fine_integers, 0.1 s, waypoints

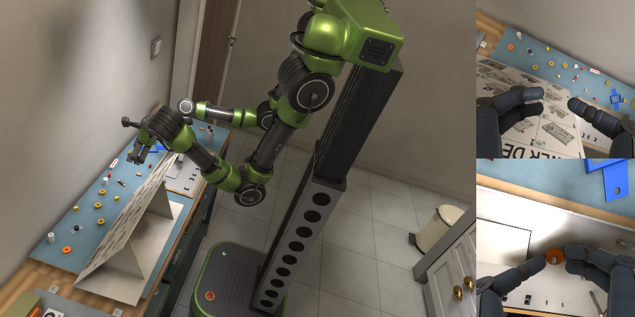R 459 -61 32, 1 -3 -100, 34 -94 3, 23, tips 0 -21 129, 12 19 131, -12 19 131. L 502 292 311, 42 0 -91, 31 -94 15, 29, tips 0 24 129, 12 -22 131, -12 -22 131. Base. Camera 135 1051 1021, 6 -78 -62, -95 -24 21
45900,-6062,3165,30624,5351,130,2279,0,-2064,12891,1152,1934,13077,-1151,1917,13055,50214,29166,31109,29498,5144,6524,2885,0,2355,12940,1152,-2241,13077,-1151,-2241,13077,0,0,0

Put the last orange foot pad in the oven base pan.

45981,-5964,3214,30654,5293,73,2559,0,-2232,12989,1152,2118,13076,-1152,2101,13054,50182,29179,31104,29546,5108,6543,2894,0,2376,12895,1152,-2251,13020,-1152,-2251,13020,-63,27,-6
